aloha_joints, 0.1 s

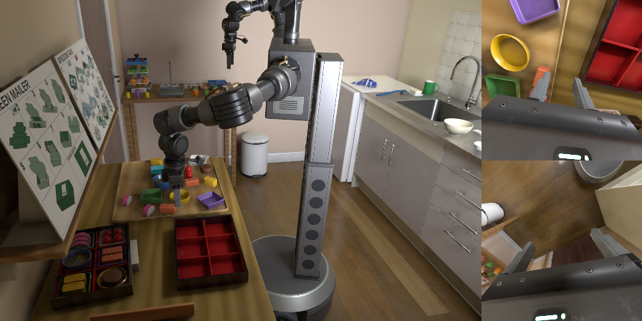R joints -9 127 12 122 -69 31 135, 364 -483 348, 0 0 -100, 0 100 0, 110. L joints 94 73 -114 105 -71 -4 138, 405 520 84, 0 0 -100, -30 96 0, 44. Torso joints 818. Base. Camera 79 1567 753, 9 -90 -43, -99 -11 2
[1.635, 1.277, -1.982, 1.829, -1.230, -0.069, 2.408, 0.40, -0.149, 2.212, 0.206, 2.137, -1.212, 0.533, 2.353, 1.00, 0.818, 0.000, 0.000, 0.000]

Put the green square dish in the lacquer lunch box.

[1.603, 1.136, -1.953, 1.752, -1.221, -0.048, 2.476, 0.40, -0.147, 2.212, 0.207, 2.138, -1.213, 0.535, 2.354, 1.00, 0.818, 0.000, 0.000, 0.000]
